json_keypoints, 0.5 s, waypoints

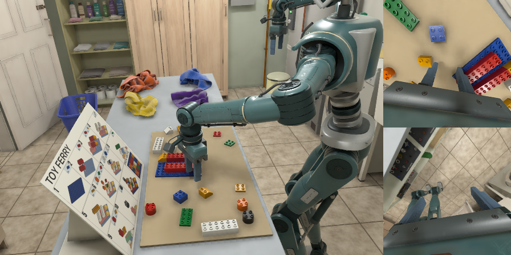R 346 -333 249, 0 0 -100, 0 -100 0, 110. L 327 526 59, 1 -1 -100, 86 -51 1, 45. Base. Camera -108 1189 644, 48 -74 -47, -85 -52 -5
{"right": {"points": [346.0, -332.9, 369.2, 346.1, -267.9, 249.2, 346.0, -397.9, 249.1]}, "left": {"points": [325.7, 526.7, 178.5, 354.7, 509.2, 59.0, 299.2, 541.9, 58.1]}, "base": [0.0, 0.0, 0.000]}

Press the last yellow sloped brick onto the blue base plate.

{"right": {"points": [346.2, -333.0, 369.0, 346.3, -268.0, 249.0, 346.3, -398.0, 249.0]}, "left": {"points": [270.2, 547.8, 173.3, 301.8, 535.4, 53.8, 241.4, 558.2, 52.8]}, "base": [-0.1, 0.1, 0.000]}
